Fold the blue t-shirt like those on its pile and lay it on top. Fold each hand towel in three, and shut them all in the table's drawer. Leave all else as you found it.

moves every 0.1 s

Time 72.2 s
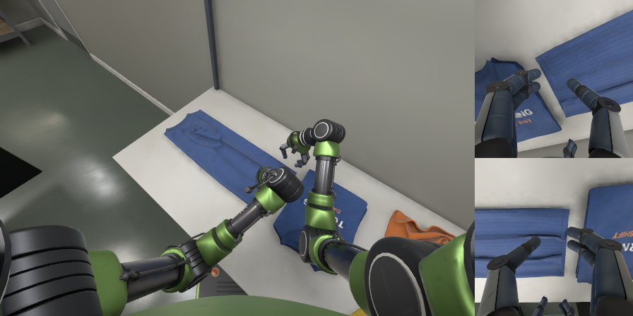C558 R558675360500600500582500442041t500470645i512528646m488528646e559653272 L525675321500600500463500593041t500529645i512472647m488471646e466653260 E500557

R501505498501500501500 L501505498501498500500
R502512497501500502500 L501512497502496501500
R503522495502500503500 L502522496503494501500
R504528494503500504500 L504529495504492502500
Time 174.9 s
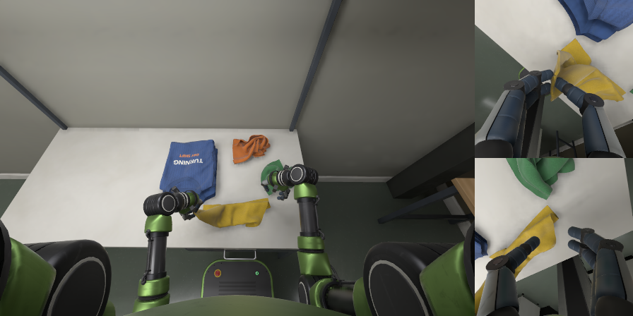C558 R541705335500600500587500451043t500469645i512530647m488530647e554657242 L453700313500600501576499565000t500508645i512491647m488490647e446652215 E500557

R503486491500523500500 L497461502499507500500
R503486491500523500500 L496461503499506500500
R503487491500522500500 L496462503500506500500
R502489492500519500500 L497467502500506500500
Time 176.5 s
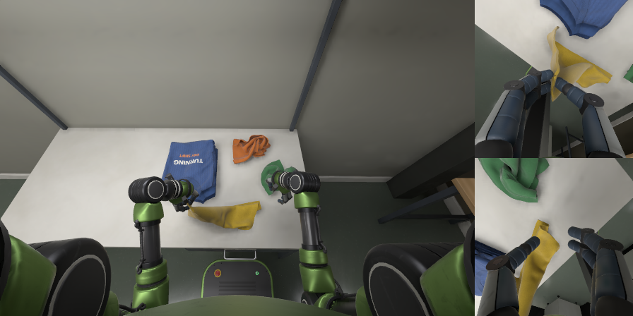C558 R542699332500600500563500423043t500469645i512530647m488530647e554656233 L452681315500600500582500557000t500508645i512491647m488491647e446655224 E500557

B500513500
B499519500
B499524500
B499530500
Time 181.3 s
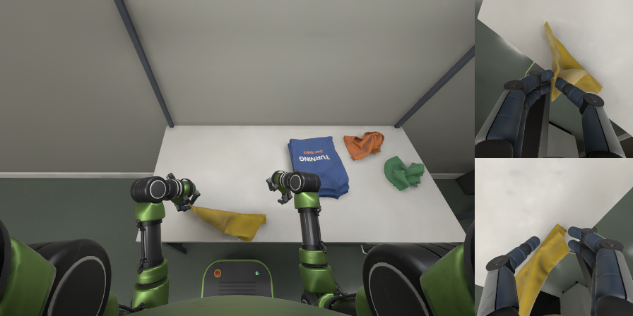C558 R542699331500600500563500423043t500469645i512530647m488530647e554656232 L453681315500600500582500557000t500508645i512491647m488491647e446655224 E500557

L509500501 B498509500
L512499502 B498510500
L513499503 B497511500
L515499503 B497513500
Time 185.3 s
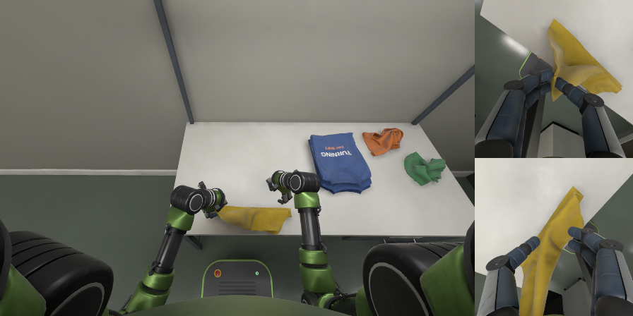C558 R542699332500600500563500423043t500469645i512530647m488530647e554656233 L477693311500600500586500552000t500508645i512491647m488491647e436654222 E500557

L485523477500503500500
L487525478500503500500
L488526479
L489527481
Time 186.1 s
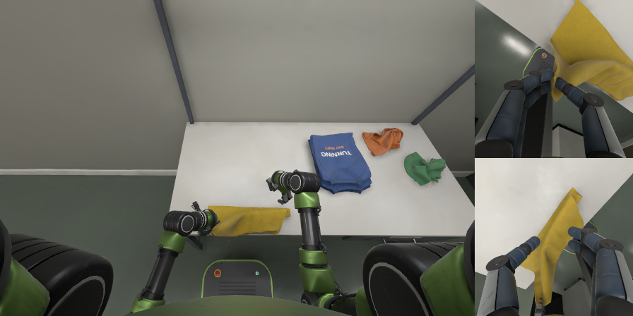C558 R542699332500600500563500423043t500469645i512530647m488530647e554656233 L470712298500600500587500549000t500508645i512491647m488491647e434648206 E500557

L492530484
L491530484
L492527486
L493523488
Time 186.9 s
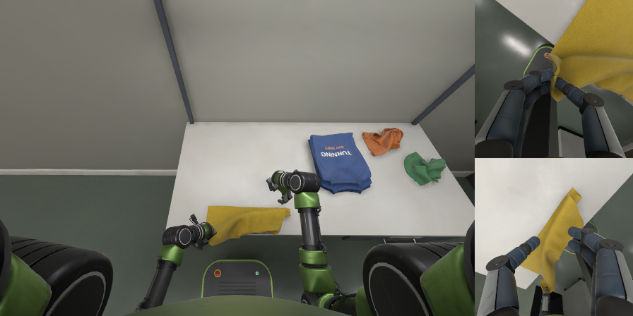C558 R542699332500600500563500423043t500469645i512530647m488530647e554656233 L466726291500600500587500549000t500508645i512491647m488491647e436645201 E500557

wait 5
L501500500
hold
hold
hold
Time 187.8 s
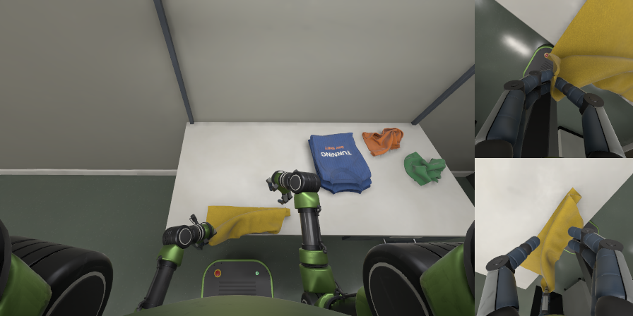C558 R542699332500600500563500423043t500469645i512530647m488530647e554656233 L466726291500600500587500549000t500508645i512491647m488491647e436645201 E500557

hold
R500505499e500505500 L500505500e499505500
R500513499e500513500 L500513499e499514500
R500523499e500522500 L500523499e499522501
R500528500e500526500 L500528499e500527501
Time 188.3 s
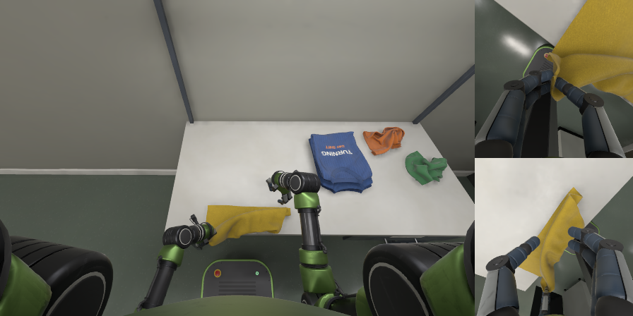C558 R542699332500600500563500423043t500469645i512530647m488530647e554657233 L466727291500600500587500549000t500508645i512491647m488491647e436647201 E500557

R500530500e500527500 L500530500e500528501
R500526500e500527500 L500526500e500527500
R500518499e500523500 L500518500e499522499
R500509499 L500509499
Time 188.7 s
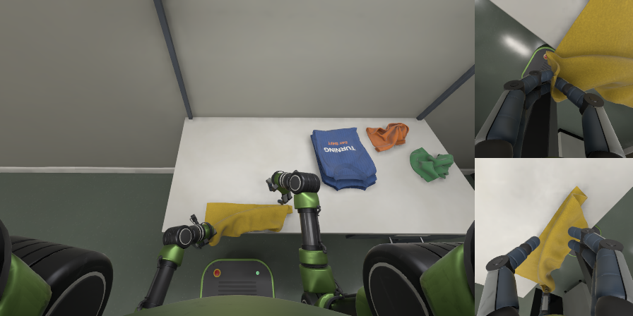C558 R542700332500600500563500423043t500469645i512530647m488530647e554657232 L466727291500600500587500549000t500508645i512491647m488491647e436646201 E500557

hold
hold
hold
hold
R495501500500499500500t500502500i500498500m500498500
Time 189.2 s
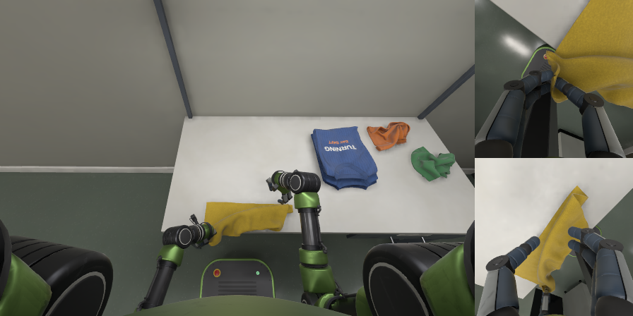C558 R542699332500600500563500423043t500469645i512530647m488530647e554656233 L466726291500600500587500549000t500508645i512491647m488491647e436645201 E500557

R490502500500497500500t500508499i500494499m500493499
R482503500500494500500t500503499i500498499m500497499
R476504499500492500500t500509497i500492498m500492498
R468506499500490500500t500498501i500501501m500502501
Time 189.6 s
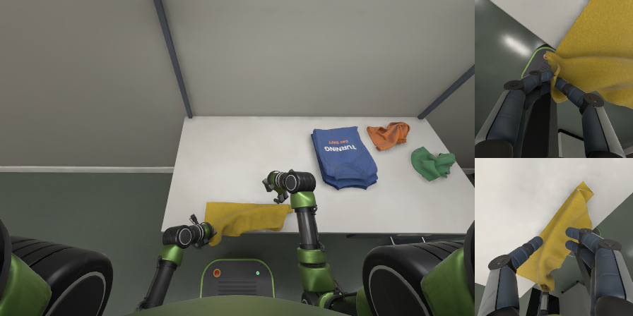C558 R537700332500600500568500426033t500475644i512525646m488524646e555656234 L466726291500600500587500549000t500508645i512491647m488491647e436645201 E500557

R462508499500489500500
R459508500500487500500i500503501m500504501
R457508500500487501500
R457508500500487501500
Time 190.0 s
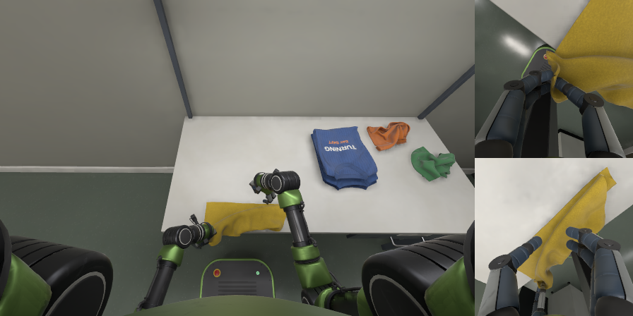C558 R524702332501600500577500437037t500472646i512527647m488527647e556657237 L466726291500600500587500549000t500508645i512491647m488491647e436645201 E500557

R457509499500487501500
R457508499500487500500
R457508500500486500500
R457508500500486501500
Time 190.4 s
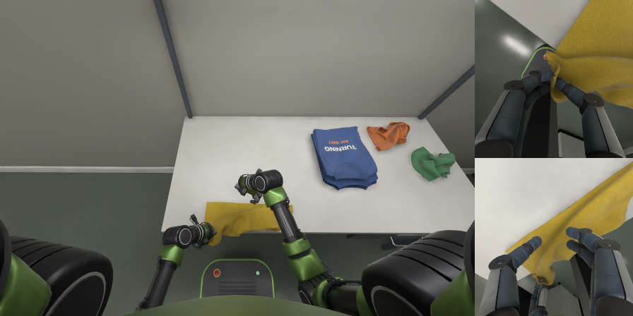C558 R509705332501600500586499449038t500472646i512527647m488527647e555657243 L466726291500600500587500549000t500508645i512491647m488491647e436645201 E500557

R457508500500486501500
R457509499500486501500
R457509498500486501500
R458510498500486500500
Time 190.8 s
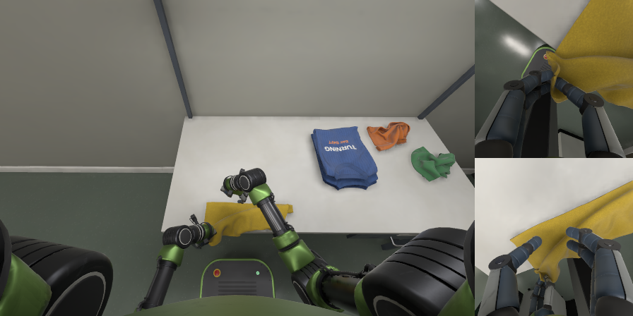C558 R495708332501600500593500464038t500472646i512527647m488527647e552657250 L466726291500600500587500549000t500508645i512491647m488491647e436645201 E500557

R458511498500488500500
R459514497499490499500
R460516495499491499500
R461518494499492498500
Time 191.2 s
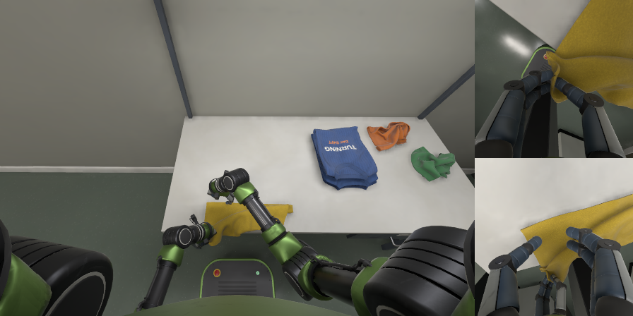C558 R482712332502600500597498476038t500472646i512527647m488527647e546656257 L466726291500600500587500549000t500508645i512491647m488491647e436645201 E500557

R463521493500492498500
R467525494500493498500
R473529495500494498500
R481530497
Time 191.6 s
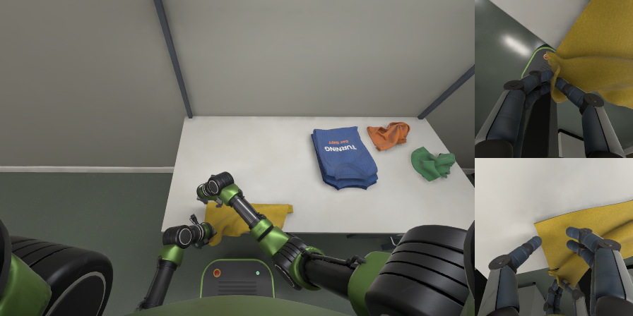C558 R469721330505600499599495485038t500472646i512527647m488527647e539654263 L466726291500600500587500549000t500508645i512491647m488491647e436645201 E500557

R489529498
R496524499
R499518499
hold
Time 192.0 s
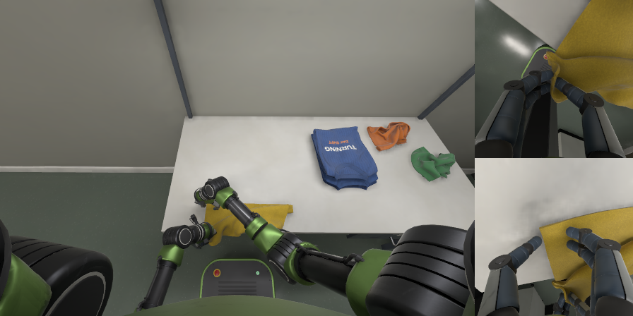C558 R466730329506600499599494487038t500472646i512527647m488527647e536653265 L466726291500600500587500549000t500508645i512491647m488491647e436645201 E500557

hold
R501502499
Rt500499500
Rm500499500
Rt500498500
R502502499t500504500i500495500m500495500
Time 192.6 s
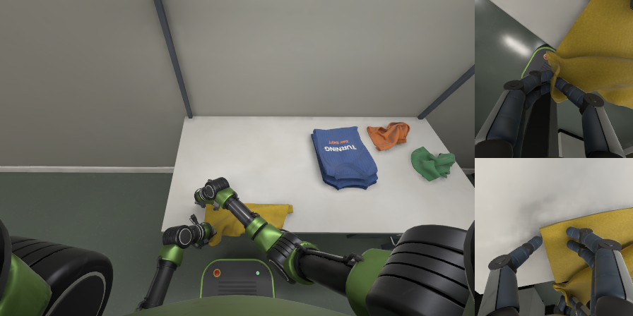C558 R466731330505600499599495487037t500473645i512527646m488527647e536653266 L466726291500600500587500549000t500508645i512491647m488491647e436645201 E500557

R503502499
R504502498m500495500
R505502498t500504500i500495500m500495500
R505502498t500504500m500495500
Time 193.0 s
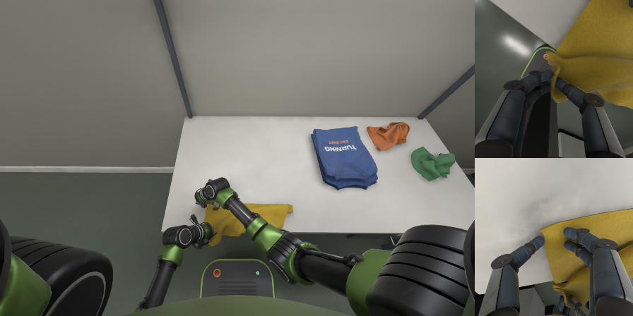C558 R466731329505600500599495487029t500477645i512522646m488523647e537653265 L466726291500600500587500549000t500508645i512491647m488491647e436645201 E500557

R506502498t500504500i500496500m500495500
R506502498t500504500i500496500m500495500
R505502498t500504500i500496500m500495500
R505502498t500504500i500496500m500495500
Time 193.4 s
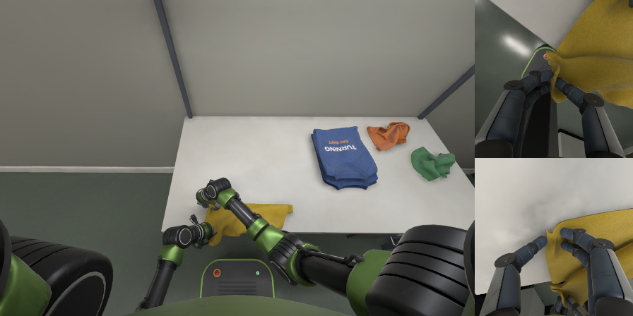C558 R468731329506600500599494487019t500481645i512517646m488517646e538654265 L466726291500600500587500549000t500508645i512491647m488491647e436645201 E500557

R505502498t500504500i500497501m500495500
R505502498t500504500i500497501m500495500
R505502498t500505500i500497501m500496500
R505502498t500505500i500496500m500496500
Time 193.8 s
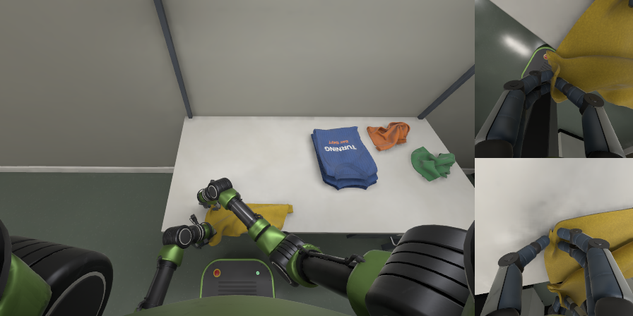C558 R469731329505600500599495487010t500486646i512513646m488512646e538654264 L466726291500600500587500549000t500508645i512491647m488491647e436645201 E500557

R506502498t500505500i500496500m500496500
Rt500506500i500496501m500496501
Rt500506499m500495500
Rt500502499i500496500m500495500
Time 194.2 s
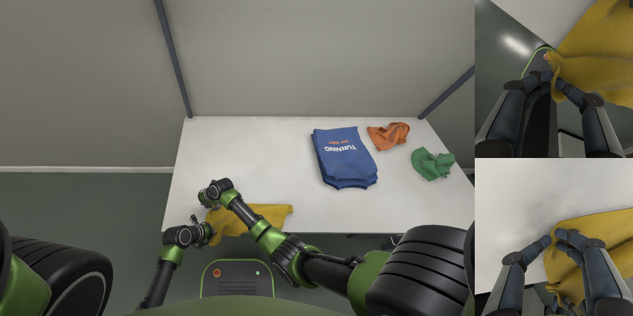C558 R470731329505600500599495487004t500488647i512509647m488509647e539654263 L466726291500600500587500549000t500508645i512491647m488491647e436645201 E500557

Ri500494500m500493500
Rm500498500
Rt500509496i500496498m500495497
Rt500520491i500488494m500487493
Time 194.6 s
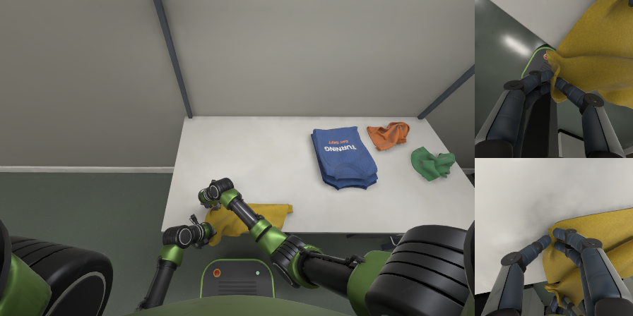C558 R470731329505600500599495487002t500488646i512507647m488507647e539654263 L466726291500600500587500549000t500508645i512491647m488491647e436645201 E500557

Rt500529484i500480489m500479489
Rt500529482i500478488m500478488
Rt500525484i500482490
Rt500522486
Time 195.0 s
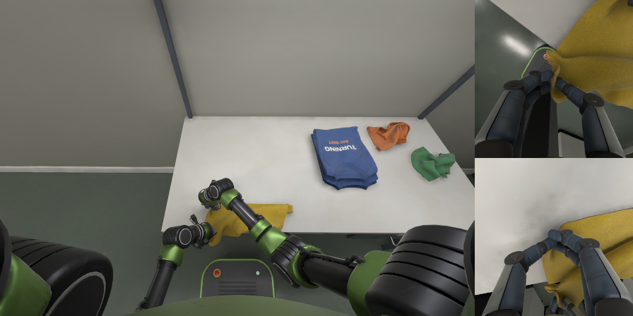C558 R470731329505600499599495487000t500497642i512500643m488506646e539654263 L466726291500600500587500549000t500508645i512491647m488491647e436645201 E500557

Ri500486492
R502501499t500521487i500487492m500479489
R502498499500500501500t500510494i500497497m500489494
R502495499500501502500t500489501i500516502m500509499
R501492499500502502500t500478503i500524503m500521501
R499489499500503502500t500474504m500526501
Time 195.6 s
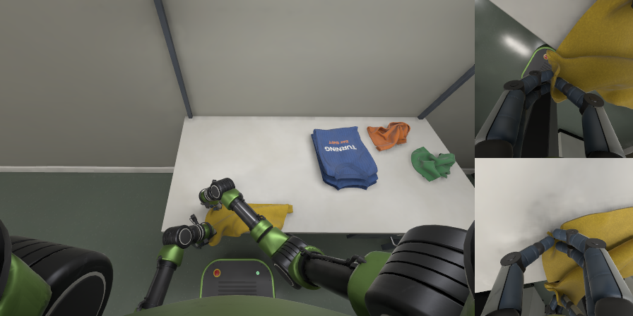C558 R470730329504600499599496486008t500487643i512512645m488513645e540655262 L466726291500600500587500549000t500508645i512491647m488491647e436645201 E500557

R498488499501502502500t500479502i500519502m500519501
R498489499501502502500t500490501m500509500
R499490499501502502500t500496500m500502500
R499490499500502502500
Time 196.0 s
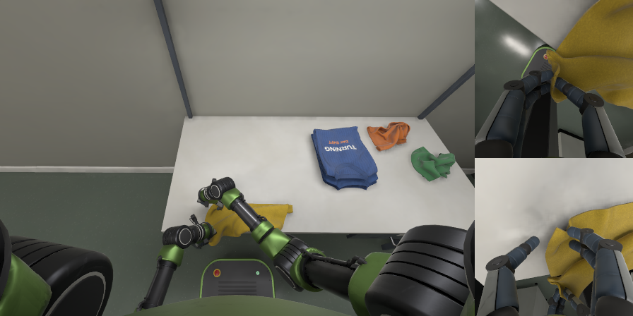C558 R469726329502600500599498483045t500468646i512529647m488531647e541655261 L466726291500600500587500549000t500508645i512491647m488491647e436645201 E500557

R499493499500502502500
R498496500
hold
R498499499
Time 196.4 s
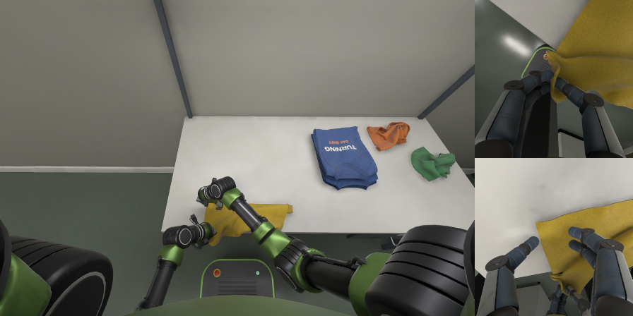C558 R469725329500600500598500481046t500468646i512530647m488531647e541655261 L466726291500600500587500549000t500508645i512491647m488491647e436645201 E500557

R498499499
R498499499
hold
hold
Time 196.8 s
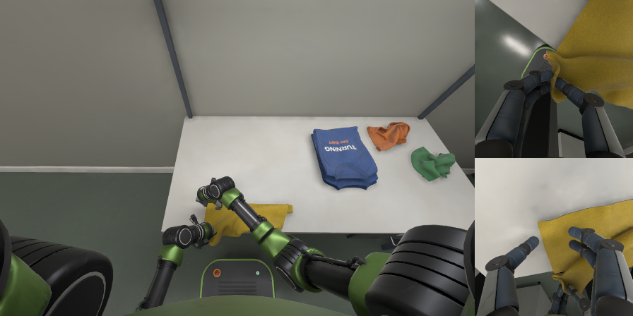C558 R468725329500600500598500481046t500468646i512530647m488531647e541655261 L466726291500600500587500549000t500508645i512491647m488491647e436645201 E500557

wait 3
R501500499
hold
hold
R502502500
R502505500
R503509500
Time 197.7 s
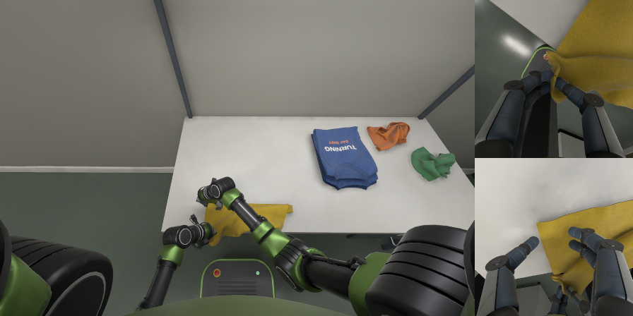C558 R468726329500600500598500481046t500468646i512530647m488531647e541655261 L466726291500600500587500549000t500508645i512491647m488491647e436645201 E500557

R503511500
R503512500
R504513500
R503511499
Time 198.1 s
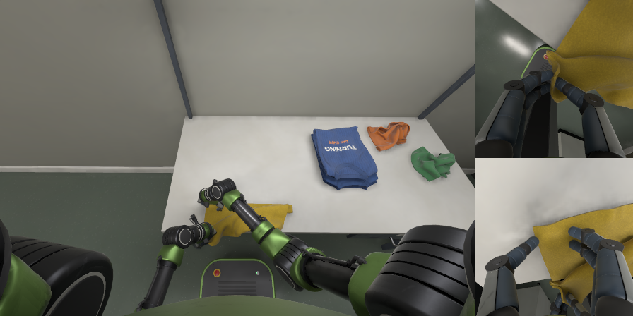C558 R469730329500600500598500482046t500468646i512530647m488531647e541655261 L466726291500600500587500549000t500508645i512491647m488491647e436645201 E500557

R503509499
hold
R502504499i500501500
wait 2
R502504499t500505500i500496501m500496501
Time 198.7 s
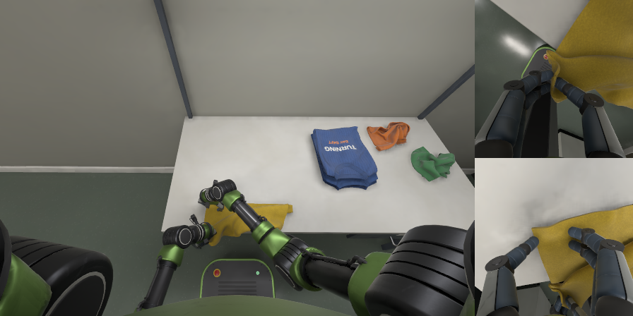C558 R470731329500600500598500481045t500468646i512530646m488530646e541655262 L466726291500600500587500549000t500508645i512491647m488491647e436645201 E500557

R504504499
R505504499t500505500
R505504499t500505500i500495500m500495500
R504504499t500505500i500495500m500495500
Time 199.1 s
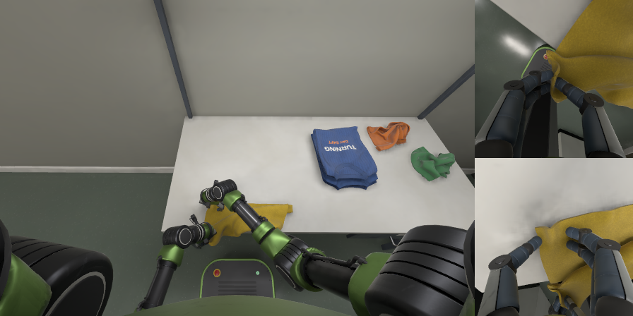C557 R470731329500600500598500481036t500473646i512526646m488526646e541655262 L466726291500600500587500549000t500508645i512491647m488491647e436645201 E500557

R504504499t500505500i500495500
R505504498t500505500i500496500m500496500
R505504498t500505500i500496501m500496501
R505504498t500505500i500496501
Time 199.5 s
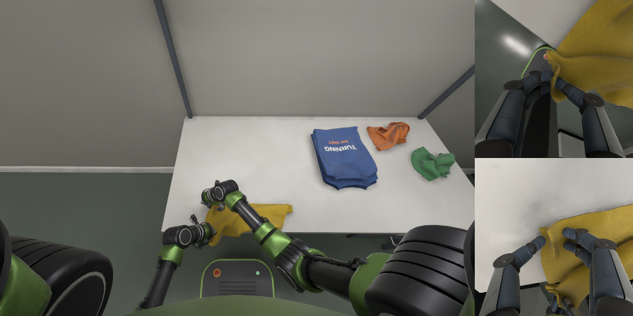C558 R472731329500600500598500481026t500479645i512521646m488522646e542655261 L466726291500600500587500549000t500508645i512491647m488491647e436645201 E500557

R504503498t500505500i500496501m500497501
R504504498t500505500i500496500m500496500
R504504498t500505500i500496500m500496501
R504504498t500505500i500496500
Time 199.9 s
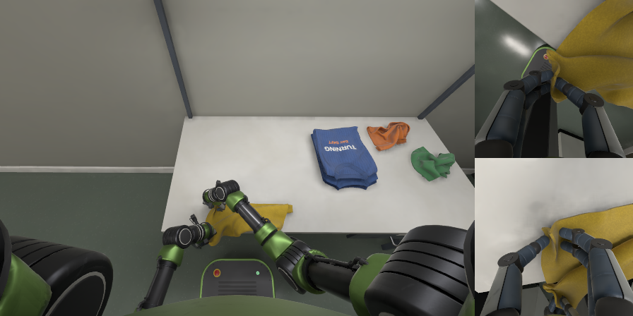C558 R473731329500600500598500481014t500485646i512516646m488516646e543655260 L466726291500600500587500549000t500508645i512491647m488491647e436645201 E500557

R504503498t500505500i500496501m500497501
R505504498t500505500i500496501m500496501
R505504498t500506500i500496501m500496501
R505504498t500506499i500495500m500496500
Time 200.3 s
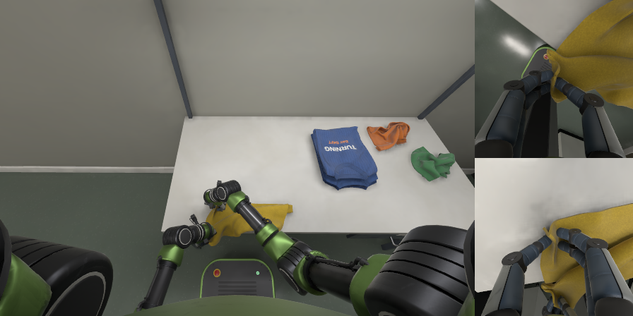C557 R474731329500600500598500481007t500489647i512512647m488513647e543656259 L466726291500600500587500549000t500508645i512491647m488491647e436645201 E500557

R505504498t500501499i500495500m500495500
Ri500494500m500495500
Ri500494500m500495500
Rt500503499i500499500m500495500
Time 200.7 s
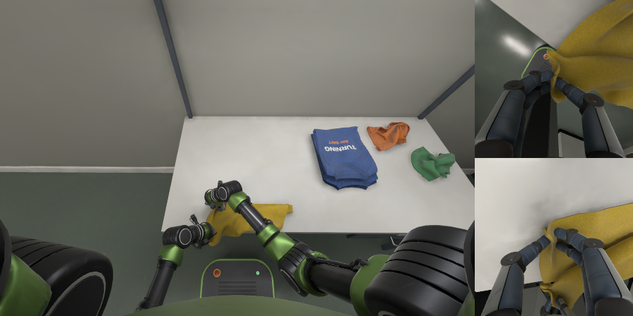C557 R475731328500600500598500481006t500486647i512508647m488509647e544656259 L466726291500600500587500549000t500508645i512491647m488491647e436645201 E500557

Rm500494500
Rt500508497i500494498m500496498
Rt500519491i500486494m500488494
Rt500529484i500478489m500481489
Rt500531481i500476487m500478488
Rt500530482m500479489
hold
R503502500 L500499501
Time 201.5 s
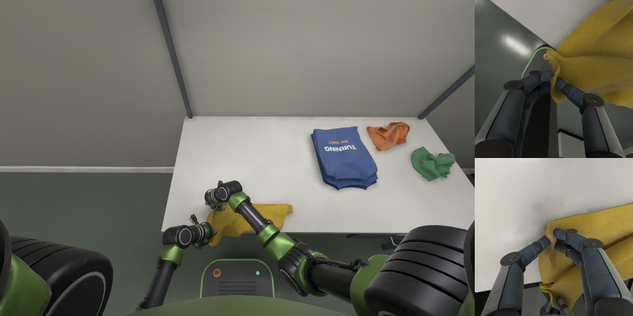C558 R475731328500600500598500481002t500488645i512507646m488506646e544656259 L466726291500600500587500549000t500508645i512491647m488491647e436645201 E500557

R505499502500502500500 L499497502
R509494505501504500500 L498493505501500500500
R512488508501507500500 L496489508502499500500
R515480512502508500500 L496485512
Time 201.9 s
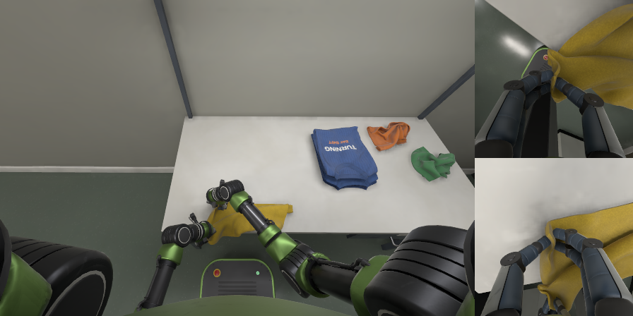C558 R477729330500600501597500478002t500488645i512507646m488506646e545656258 L465724292500600501587499549000t500508645i512491647m488491647e437645201 E500557

R518474515502510500500i500477488 L495481516502499501500
R520469517503510500500 L495477520502499501500
R520467518503510500500 L494475522503499501500
R519466518502510500500 L494473525
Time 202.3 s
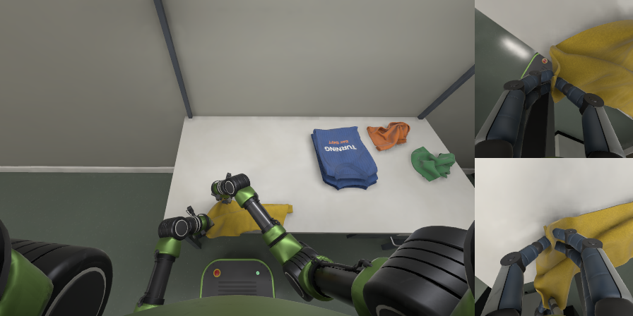C558 R483720335500600504594502467001t500488645i512506646m488506646e548656256 L463717299500600503586498551000t500508645i512491647m488491647e440647203 E500557

R518466518502510500500 L495471526502500500500
R517466519502510500500 L495470527502500500500
R517466518502509500500 L496470528502499500500
R516467518502509500500 L496470528502499500500
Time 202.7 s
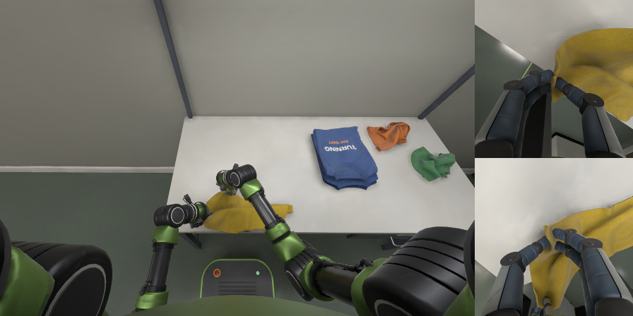C558 R489708342500600506590503456001t500488645i512506646m488506646e548656256 L461708308500600506586497551000t500508645i512491647m488491647e442650209 E500557

R515467517502508500500 L497469529502499500500
R514468516502508500500 L497469529502499500500
R514468516502508501500 L498469529502500501500
R513468515503507501500 L498469528502500501500
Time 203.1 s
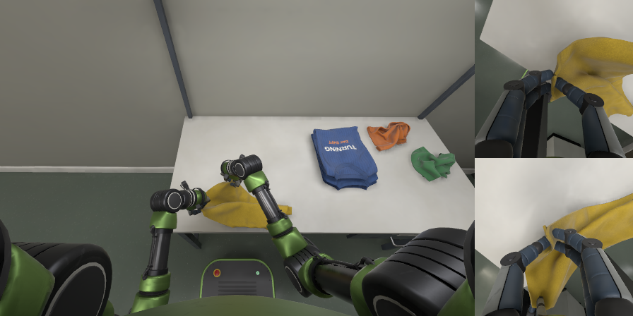C558 R494697348500600508585504448000t500488645i512506646m488506646e548656258 L460697318500600508585496552000t500508645i512491647m488491647e443653219 E500557

R513468515503507501500 L499469528503500500500
R512469515503507501500t500529483 L499469528503500500500
R511469516503507501500 L499469528503501500500
R510469516503506501500 L499469529503501500500
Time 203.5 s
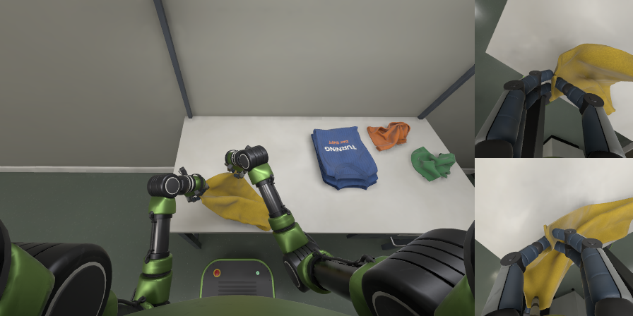C558 R498687353499599511581507441000t500489645i512506646m488506645e547656261 L460687328500599511586494552000t500508645i512491647m488491647e444656230 E500557

R509469516503506500500 L500469529503501500500
R509470515502506500500 L500469529503500500500
R509469515502506501500 L500469529503500500500
R509469516502505501500 L501469529
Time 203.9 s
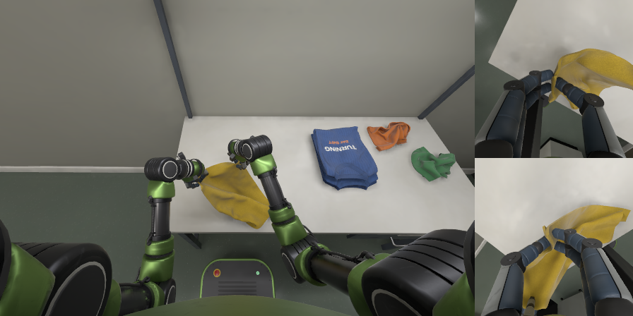C558 R501677359499599514576510436000t500489645i512506646m488506645e546655265 L460677338500599515586493551000t500508645i512491647m488491647e444657242 E500557

R508469516503505501500 L501469529502501500500
R508469516503505500500 L501469528502501500500
R507469516503505500500 L501469528503501500500
R507468516502505501500 L501469529
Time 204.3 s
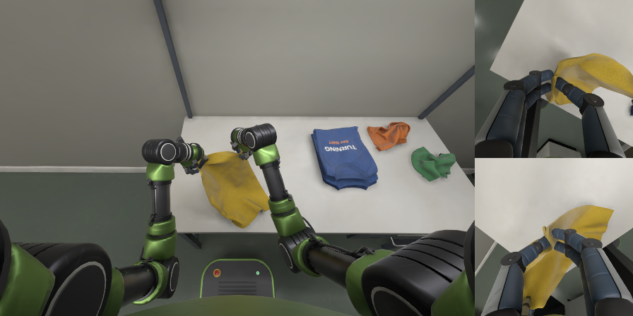C558 R504666364500598517572512432000t500489645i512506646m488506645e544653271 L460666348500599517586491550000t500508645i512491647m488491647e444657255 E500557

R507469516502505501500 L502469529503500501500
R507469516502505501500 L502469529
R506469516502505501500 L502469528502501500500
R506469516502505501500 L502469528502501500500
